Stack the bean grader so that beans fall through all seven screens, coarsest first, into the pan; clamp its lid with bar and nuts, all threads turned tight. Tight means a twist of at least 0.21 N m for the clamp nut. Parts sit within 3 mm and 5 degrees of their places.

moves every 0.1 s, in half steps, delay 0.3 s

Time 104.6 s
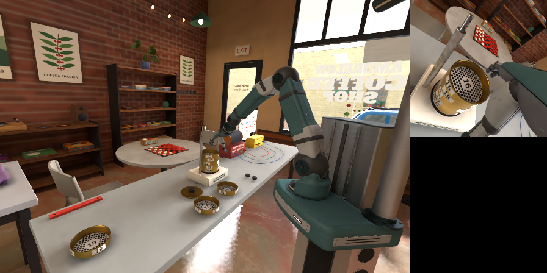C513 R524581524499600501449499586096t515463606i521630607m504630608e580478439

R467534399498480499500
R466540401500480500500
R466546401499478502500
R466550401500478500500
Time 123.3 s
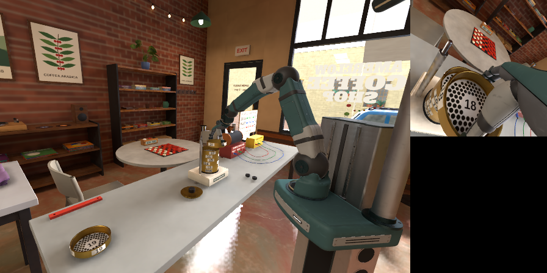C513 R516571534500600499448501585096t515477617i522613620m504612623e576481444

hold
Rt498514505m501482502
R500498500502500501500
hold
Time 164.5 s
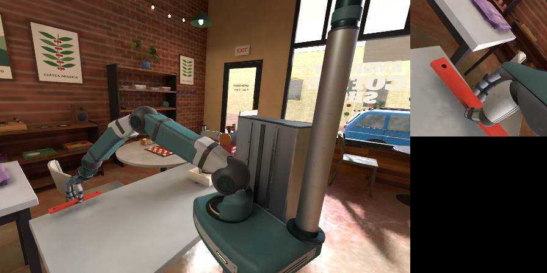C513 R354621443500600501408499538022t515525624i522564625m504561625e450520406

R540484412499488497500t505531489m500489495
R544498405498488499500
R544500405498488499500
R545500404498486499500
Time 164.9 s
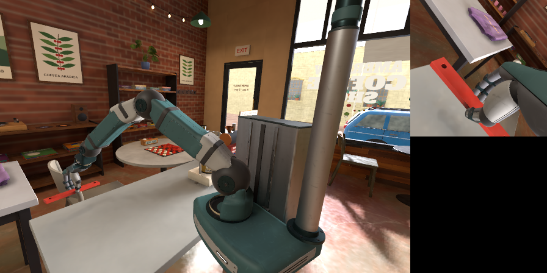C513 R358606434499600501406499535022t514526624i520564625m504562625e456506400

R542500406498486499500
R535500421500488500500
R527500439500490500500
R514500464
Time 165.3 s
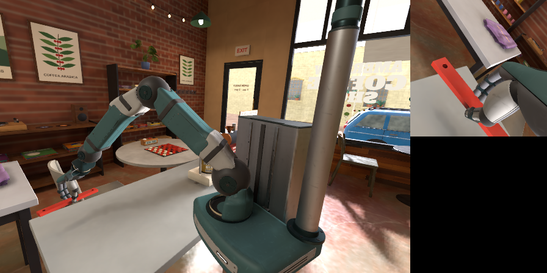C513 R367606414499600500404499526022t514526624i519564625m503561625e462497392

R505500484499498497500
R500498496
hold
hold
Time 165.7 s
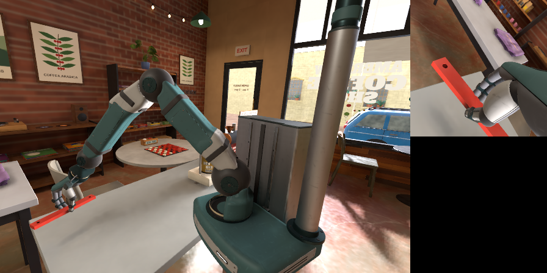C513 R373606402499600501402499519022t514526624i519564625m503561625e465493387

B497500500
B491500500
B483500501
B477500501
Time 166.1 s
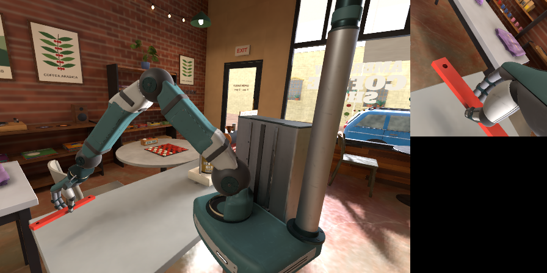C513 R373606402500600500402500519022t514526624i519564625m503561625e465493387

B470500502
B464500502
B458500502
B452500502
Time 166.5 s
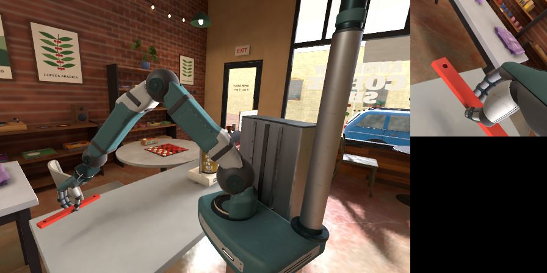C513 R380606405500600500402500519022t514526624i519564625m503561625e473493392

B446500502
B441500502
B437500502
B434500502
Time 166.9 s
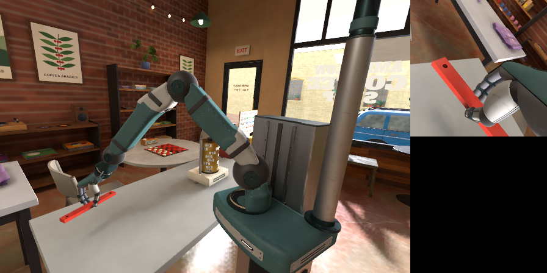C513 R393606412500600500402500519022t514526624i519564625m503561625e484493398

B430500502
Rt503531489i501480493 B427500503
B426500503
B424500503
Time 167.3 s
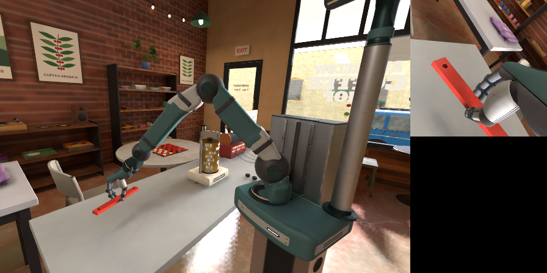C513 R415606425500600500402500518022t514526624i519564625m503561625e506493411

B424500502
B423500502
B424500502
B425499502
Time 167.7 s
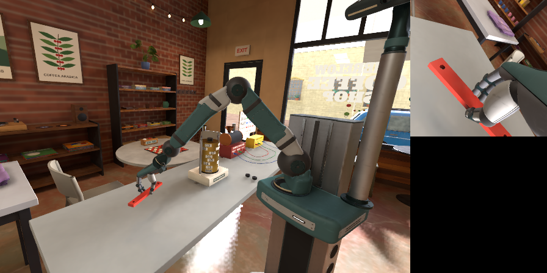C513 R441606439500600500402500518022t513526624i522564625m503562625e533493426

B427499502
B429500501
B432500500
Rt506531489 B436500502
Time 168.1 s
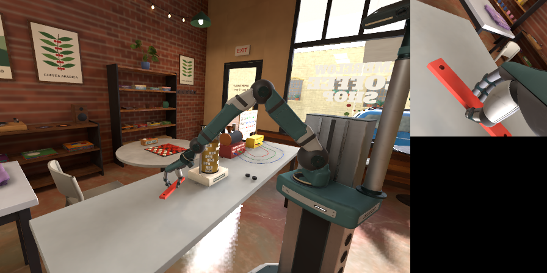C513 R468606454500600500401500517022t513526624i522564625m503562625e560493442

B440500502
B444500502
B450500502
B455500502
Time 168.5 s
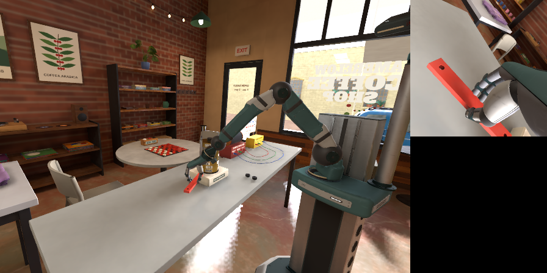C513 R495606470500600500401500517022t514526624i522564625m503562625e589493460

B461500501
B467500501
B474500500
B481500500
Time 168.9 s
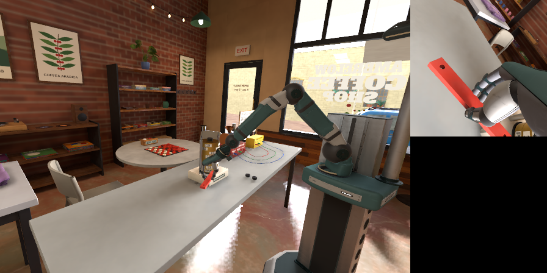C513 R512606480500600500401500516022t514526624i522564625m503562625e605493469

B488500500
B494500500
hold
hold
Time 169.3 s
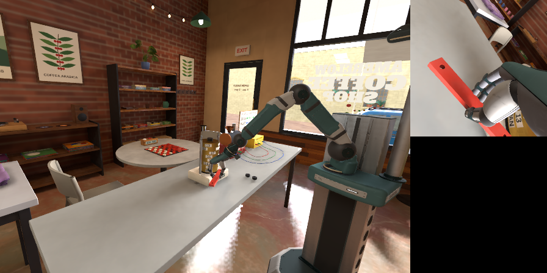C513 R521606485500600500401500516022t514526624i522564625m503562625e613493474

hold
R497466501
R495430501
R492402502
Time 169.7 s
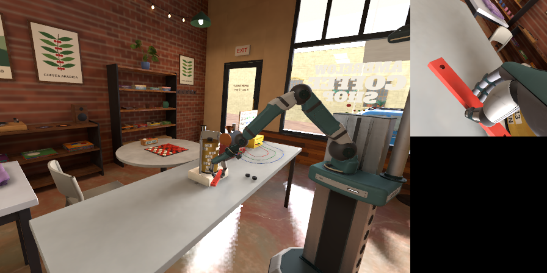C513 R521606486500600500401500516022t514526624i522564625m503562625e613493474

R492392502
R489386503
R489384503
R489386503
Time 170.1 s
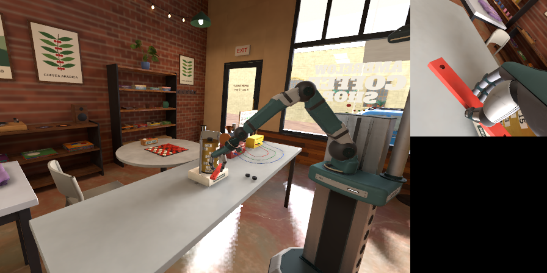C513 R520595486500600500401500516022t514526624i522564625m503562625e618488473

R488386500
R489386503t506531488
R491388511500502500500
R498408536500506500500
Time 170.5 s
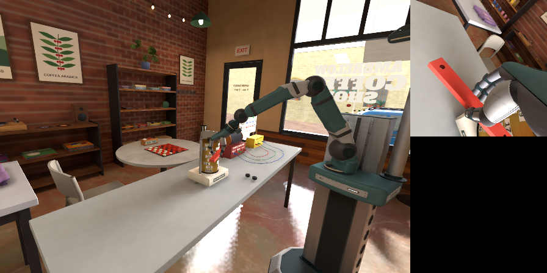C513 R518568487500600500401500516022t514526624i522564625m503562625e628482472

R502432564500512500500
R496464590500516500500
R485486605500518500500
R475500613500518500500
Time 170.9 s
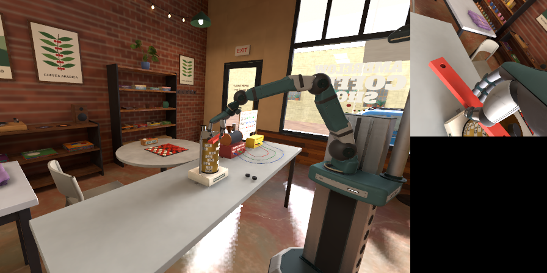C513 R516549489500600500402500518022t516526624i522564626m503561625e631480472

R470502614500518500500
R471502613499518502500
R470502610501516503500
R475502594502512501500t504531489i498479492
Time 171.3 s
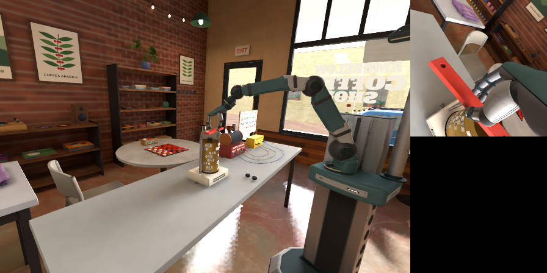C513 R513545512500600500405500531022t516526624i522564626m503561625e624485481

R481500575502510501500
R491500543
hold
hold
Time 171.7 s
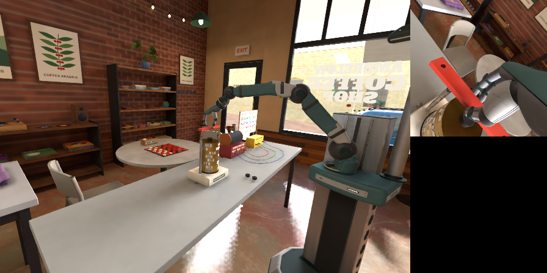C513 R507545533500600499409500541022t516526624i522564626m503561625e615495489

hold
hold
hold
hold
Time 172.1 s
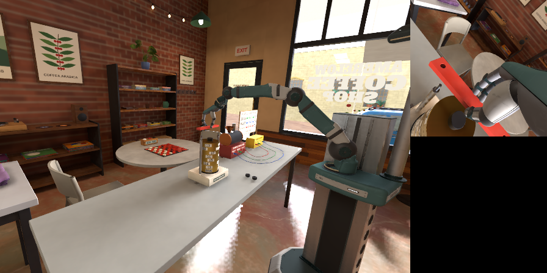C513 R506545536499600500409499542022t516526624i522564626m503561625e615496490

hold
R500498500
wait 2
R518518508498506503500
R534538518497512505500
R531540514
R513532505499504502500
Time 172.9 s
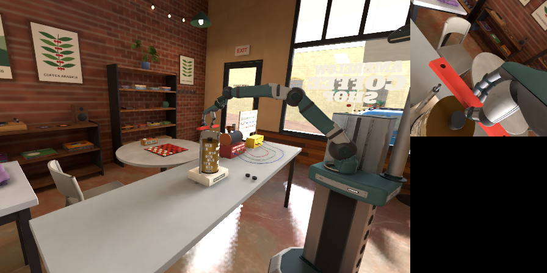C513 R506545536499600500410499543022t516526624i522564626m503561625e615496490

R500526500
R499520502
R498510503
R494504506
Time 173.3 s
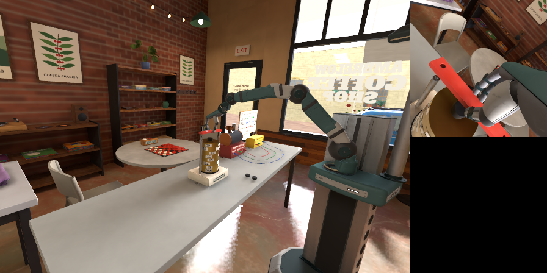C513 R511554539497600499412498548022t516526624i522564626m503561625e619492490

R491506507
R491506507
R500502500
R505504496
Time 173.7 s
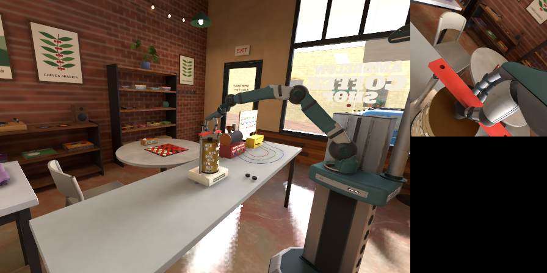C513 R510556540497600499412498548022t516526624i522564626m503561625e617494491

R505502496
hold
R501498498
hold
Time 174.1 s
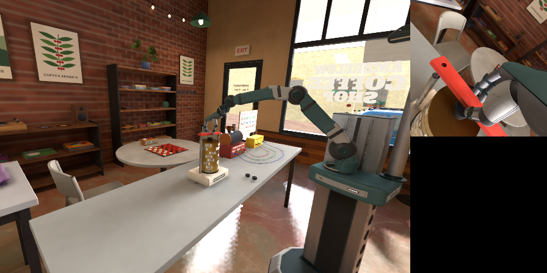C513 R510557539497600499412498548022t516526624i522564626m503561625e617493491

R500500500
R500508500
R500518500
R500522500501498498500
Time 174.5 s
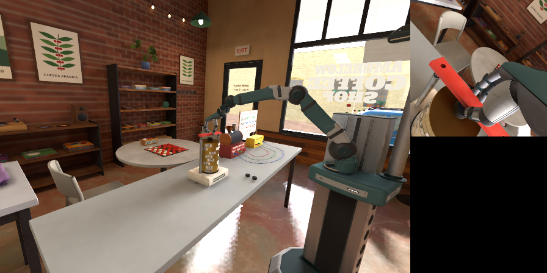C513 R510557539497600499412498548022t516526624i522564626m503561625e618493491

R500518500
R500512500
R501506498502498501500
R501502498
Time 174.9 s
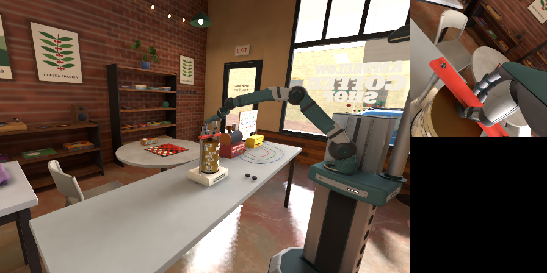C513 R510561539497600499412498547022t516526624i522564626m503561625e617494491

hold
Rt502531488i497478491m502490496
hold
R500502500t502524493i498484494m501492497
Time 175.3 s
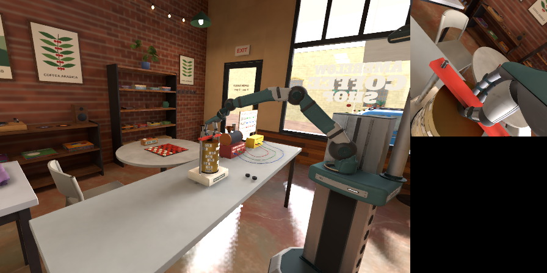C513 R510562539497600500411497546022t516526624i522564626m503561625e617494491

Rt501508498i502494499m499497499
Rt500499500i503502501m499501500
Rt500497500i502504501m499503500
Rt500495500i502505500m499505500
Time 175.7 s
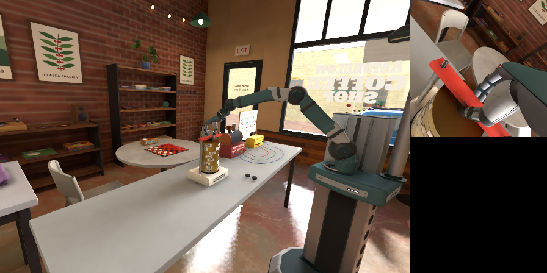C513 R510562539497600500411497546022t516526624i519564625m505561625e617494491

R498500499t499491499i501511499m500511499
Rt499493500i500509499m500512500
R500498500t499498500i499506500m501508500
Ri499501500
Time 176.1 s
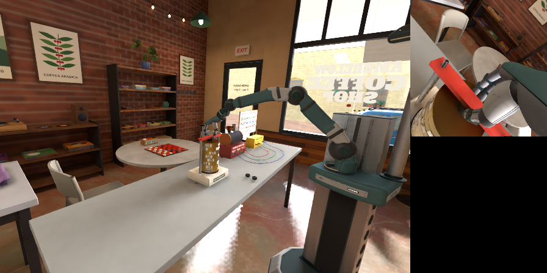C513 R510562539497600500411498546033t516520624i522570626m503567625e617494491

hold
R500494500
R500466500499498497500
R505438499500498496500
R534426494500498496500
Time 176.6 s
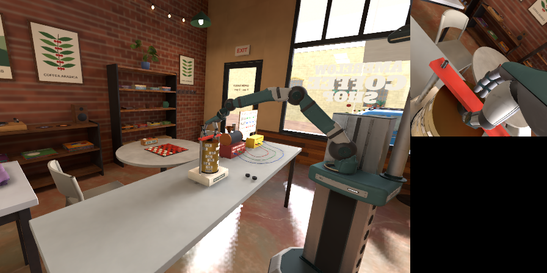C513 R510562539497600500411497546042t515517624i521576625m504575625e617494491

R564436489
R588472489501504498500
R597514492501506498500
R595552500499508497500
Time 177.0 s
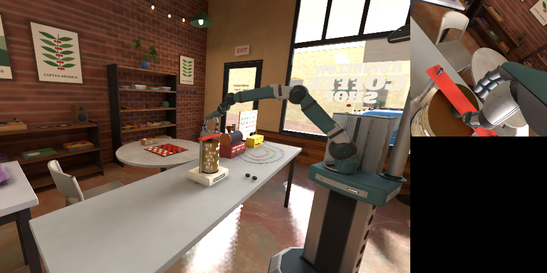C513 R512552539499600500411499545042t515518624i521576625m504575625e619492490

R586570507499508497500
R580582515498510499500
R573586518500510500500
R573586518500510500500
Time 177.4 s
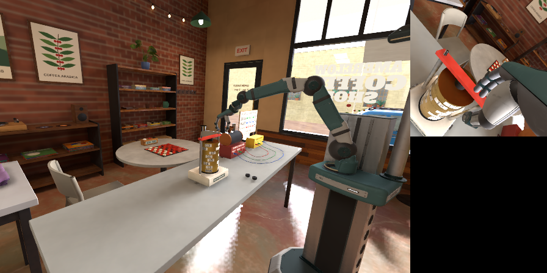C513 R531552537500600500412499548042t515518624i521576625m504575625e634481485

R573586518501510498500
R573588518501510498500
R573588518500512500500
R573588518500512500500
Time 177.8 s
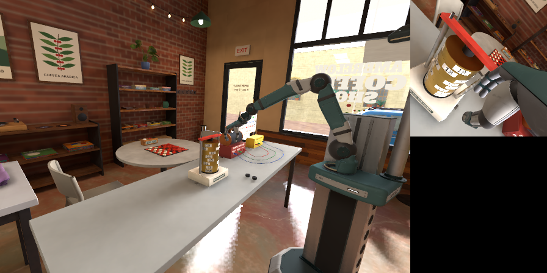C513 R547570540499600500416499554042t515518624i521576625m504575625e640478484

R573588518498512499500
R571588517499512497500
R569590517500512500500
R561594515500510500500
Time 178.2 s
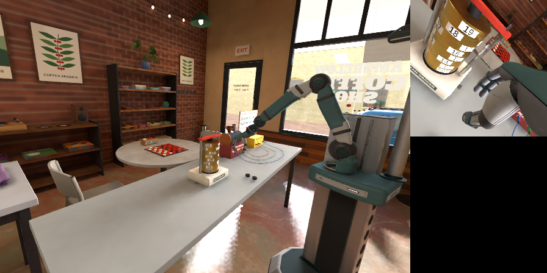C513 R562588543499600500421499561042t515518624i521576625m504575625e641479487

R550598513500508500500
R530588508
R516572505500502500500
R503540502
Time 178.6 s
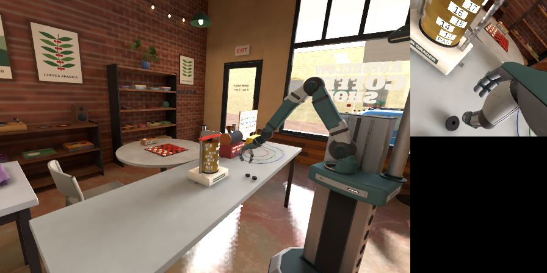C513 R575607546500600500426500567042t515518624i521576625m504575625e637483495

R502514501
hold
hold
hold
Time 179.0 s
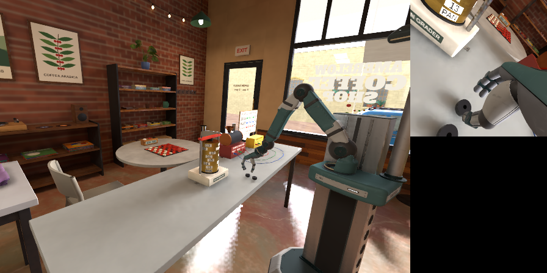C513 R579622547500600500428500569042t515518624i521576625m504575625e631490502

hold
R500500500
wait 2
R500518500t500503500i500498500
R501538498t500508499i500495499m500498500
R499546497t500504500i500498500m500499500
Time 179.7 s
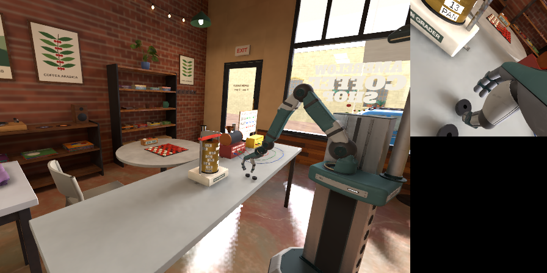C513 R579622547500600500428500569042t515518624i521576625m504575625e631490503

R499538497t500509499i500495500m500497500
R500522500t500497501i500501501m500500501
R500508500
Rm500501500
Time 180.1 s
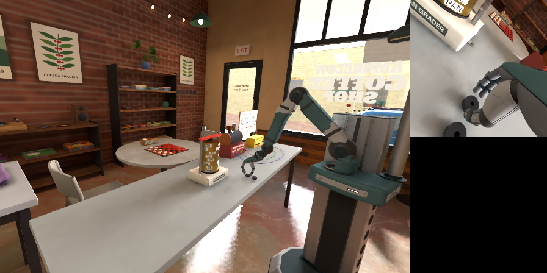C513 R579629547500600500428500569035t515523624i521572625m504574625e627494506

hold
hold
Rt500506500i500494500m500495500
hold
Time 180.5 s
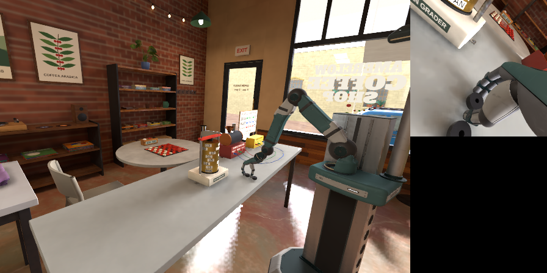C513 R579631547500600500428500569037t515520625i521573626m504574625e626496507

Rt500506500i500493500m500495500
Rt500505500i500493500m500495500
Rt500501500i500498500m500495500
Ri500499499m500495500
Rt500506498i500495498m500500499
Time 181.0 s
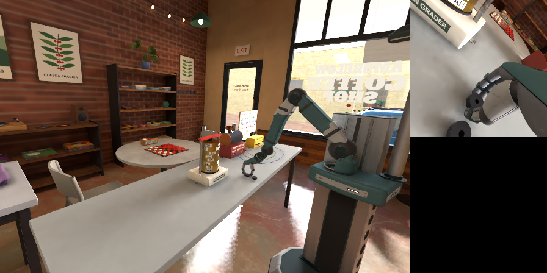C513 R579631547500600500428500569027t515525625i521567626m504568625e626496507

Rt501511497i500492498m500500499
hold
Rm500498499
Rm500497499
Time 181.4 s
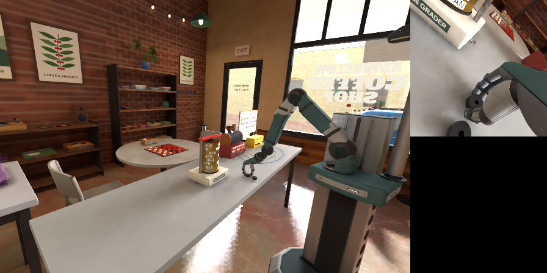C513 R579631547500600500428500569026t515525625i521566625m504567625e626496507

hold
hold
R500466500t501510498i499492498
R500430500
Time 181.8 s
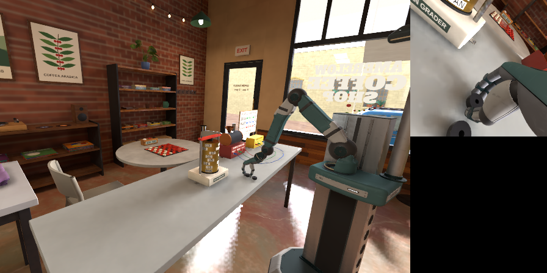C513 R579631547500600500428500569025t515526624i522566626m504567625e626496507

R500400500m500497499
R501390498t501511498
R500384500i499491498
R500384500t501512497
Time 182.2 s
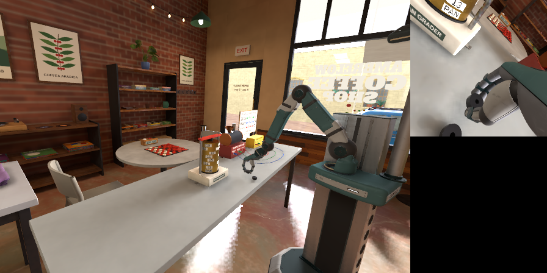C513 R579621547500600500428500569025t515526624i521565626m504567625e629491504

R500384500
R498384499
R497382501
R495384501
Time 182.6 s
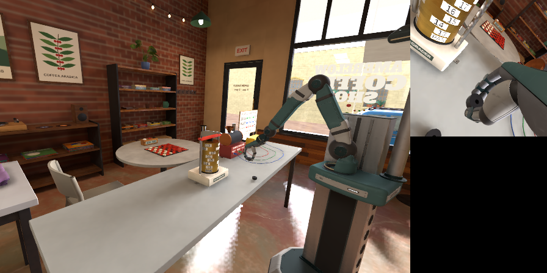C513 R579598547500600500428500569024t515526624i521565626m504567625e642479491

R481388505500498500500
R462396505500494500500
R436410511498492499500
R416424513498490499500
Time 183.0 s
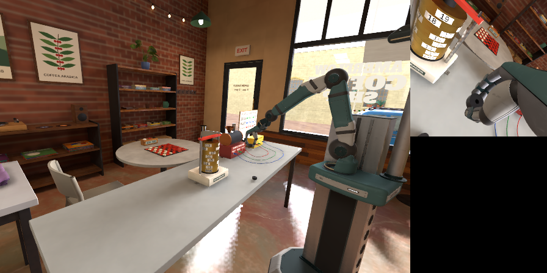C513 R578571547500600500427499569024t515526624i521565626m504567625e656473478

R403438515500490500500
R398446516502490501500
R393454516500490500500
R390462517500490500500
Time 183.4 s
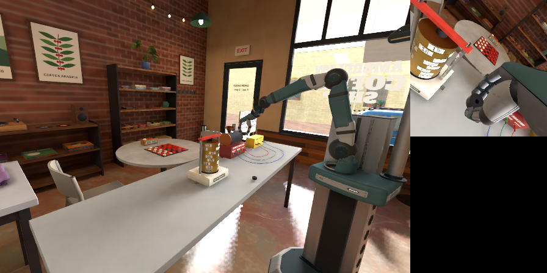C513 R562554550500600500423500564024t515526624i521565626m504567625e651474480

R387474515502490501500
R389482516501490503500
R404494513501494503500
R422500510501496503500
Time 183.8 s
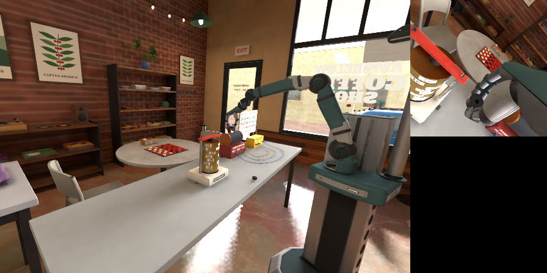C513 R540546553501600500418501558024t515526624i521565626m504567625e636481489

R456502504
R484500500502498501500
hold
hold
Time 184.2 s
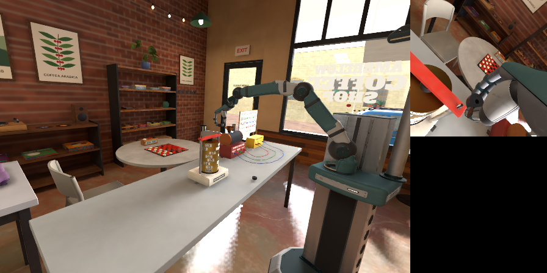C513 R525545556501600500416501555024t515527624i521565626m504567625e626489494

R500500500
hold
hold
hold
hold
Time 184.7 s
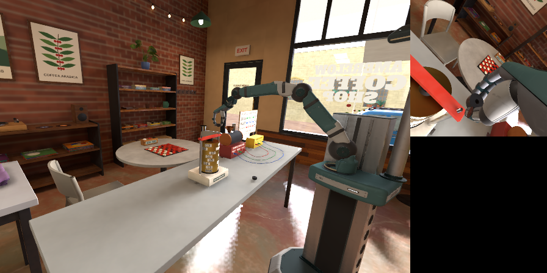C513 R524545556500600500416500554024t515526624i521565626m504567625e624490495

R501520498
R503540499
R501544498
R500534500
R500524500
R500516500
